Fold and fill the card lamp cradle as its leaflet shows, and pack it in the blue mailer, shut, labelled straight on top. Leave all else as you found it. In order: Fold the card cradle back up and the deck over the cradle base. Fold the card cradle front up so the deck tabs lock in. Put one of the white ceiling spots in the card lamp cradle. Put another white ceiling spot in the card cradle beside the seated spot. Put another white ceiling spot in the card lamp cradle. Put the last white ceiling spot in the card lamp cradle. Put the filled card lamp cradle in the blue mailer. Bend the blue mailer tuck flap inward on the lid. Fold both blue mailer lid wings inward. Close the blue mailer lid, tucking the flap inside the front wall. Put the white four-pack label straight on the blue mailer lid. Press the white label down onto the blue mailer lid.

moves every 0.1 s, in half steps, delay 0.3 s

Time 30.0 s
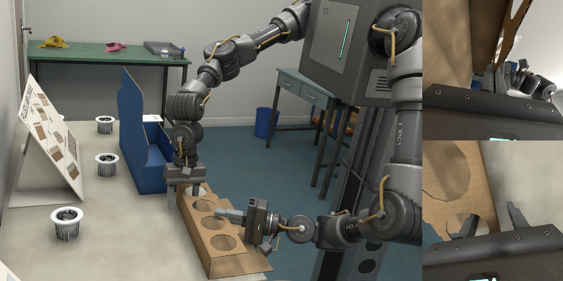C522 R495657498502600492405500470058e513559553 L517643474402503521496400499002e605600419

R500500500500500500460
R500500500500500500460
R500500500500500500460
hold
R500500500500500500460
R500500500500500500471
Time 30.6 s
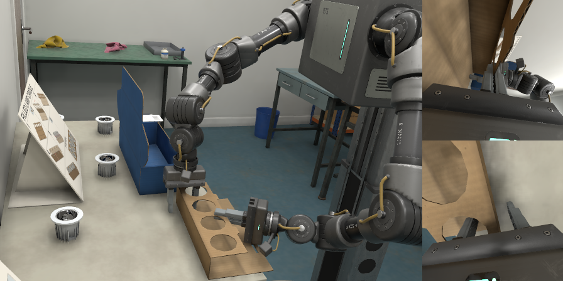C522 R495659498502600492405500470058e514560552 L517643474402503521496400499002e605600419

hold
hold
hold
hold
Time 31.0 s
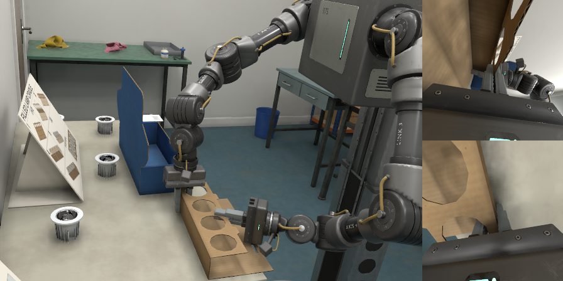C522 R495659498502600492405500470018e514560552 L517643474402503521496400499002e605600419

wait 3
R501506498
R501512498 L500500500500500500512
hold
R501514498
hold
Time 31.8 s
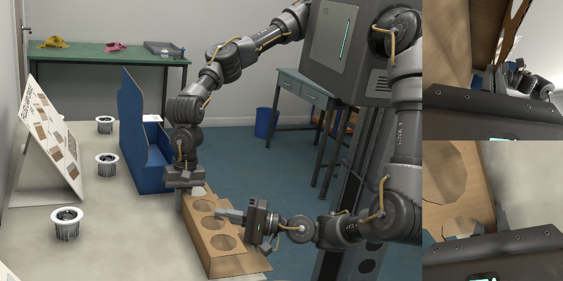C522 R495659498502600492404500470015e514560552 L517643474402503521496400499002e605600419

L505502498501502498540e496496494
L539500495502500496540e516492483
L574500495504500491533e541486476
L588506514509500475500e548486475
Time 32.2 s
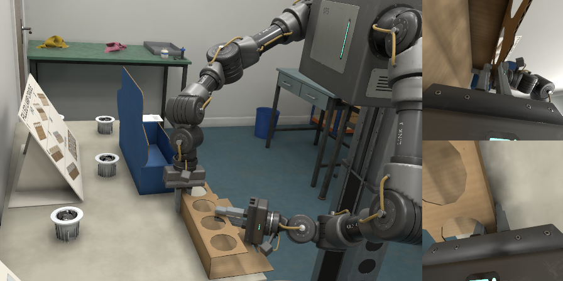C522 R494659497502600492404500470015e515560551 L517643474402503521496400499014e605600419

L578510541513500460500e537486481
L570514561515500450500e526494491
L564518563516500448500e519498497
L541532542514500458500
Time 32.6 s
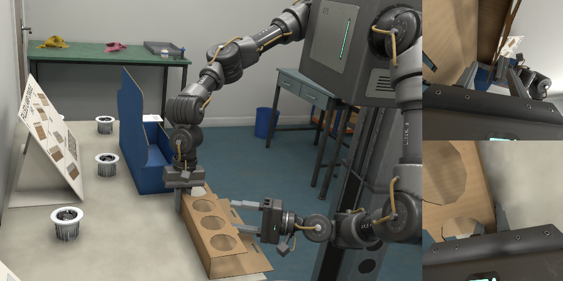C522 R494659497502600492404500470015e515560551 L529644475403511522488401496060e611598415

L511546516509500469500
L494554499508502477500
L487550494506502481500
L466532487504500486500
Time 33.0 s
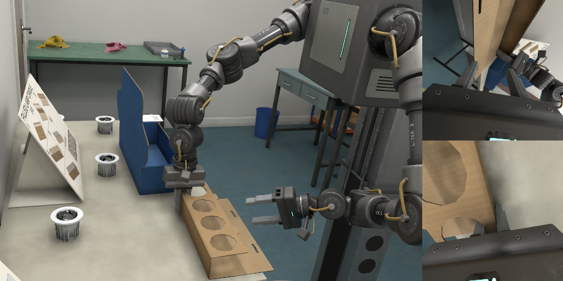C522 R494659497502600492404500470015e515560551 L542648486411539524457411486060e615597414

L444508482
L450478485502500496500
L470458489503502493500
L480450491502500490500e475472467
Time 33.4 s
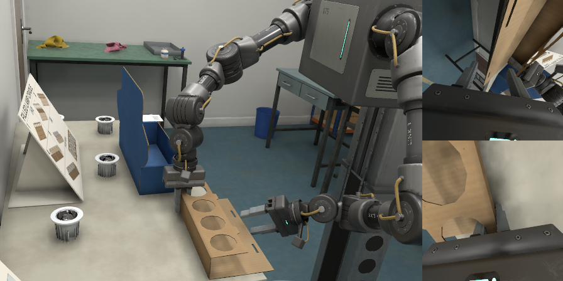C522 R494659497502600492404500470015e515560551 L539657485417550526446418483060e610597413

L475450491502500490500
L469454491504500491500
L462458488505500489500
L454468486505500489500
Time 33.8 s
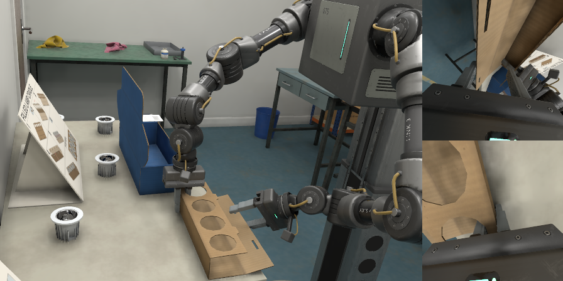C522 R494659497502600492404500471015e515560551 L532650483420553527441421482061e605592408

L451480483505500489483
L464500478505500489500
L481514474503498488475
L492516479
